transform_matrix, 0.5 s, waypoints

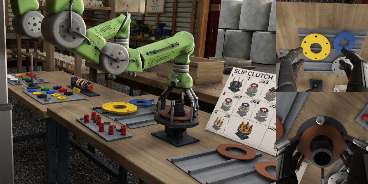R 518 -234 933, 0 0 -100, -48 87 0, 125, tips 19 -71 147, 18 70 147, -18 70 147, -18 -71 146. L 571 206 991, 0 -7 -100, 100 -2 0, 103, tips 18 60 147, 18 -59 147, -18 -59 147, -18 59 147. Base. Camera -318 -1005 1250, 62 75 -22, 78 -63 6
right matrix: -0.875 -0.484 -0.001 0.518 -0.484 0.875 0.001 -0.234 0.000 0.001 -1.000 0.933; gripper: 0.125; thumb: 0.019 -0.071 0.147; index: 0.018 0.070 0.147; middle: -0.018 0.070 0.147; ring: -0.018 -0.071 0.146
left matrix: 0.016 1.000 -0.004 0.571 0.998 -0.016 -0.069 0.206 -0.069 -0.002 -0.998 0.991; gripper: 0.103; thumb: 0.018 0.060 0.147; index: 0.018 -0.059 0.147; middle: -0.018 -0.059 0.147; ring: -0.018 0.059 0.147
base: 0.000 0.000 0.000

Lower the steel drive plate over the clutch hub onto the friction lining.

right matrix: -0.826 -0.563 0.015 0.529 -0.563 0.827 0.010 -0.220 -0.018 0.000 -1.000 1.021; gripper: 0.126; thumb: 0.019 -0.074 0.147; index: 0.018 0.074 0.147; middle: -0.018 0.073 0.147; ring: -0.018 -0.074 0.146
left matrix: 0.025 1.000 -0.003 0.581 0.986 -0.025 -0.165 0.119 -0.165 0.001 -0.986 0.930; gripper: 0.072; thumb: 0.018 0.047 0.147; index: 0.018 -0.038 0.147; middle: -0.018 -0.038 0.147; ring: -0.018 0.038 0.147
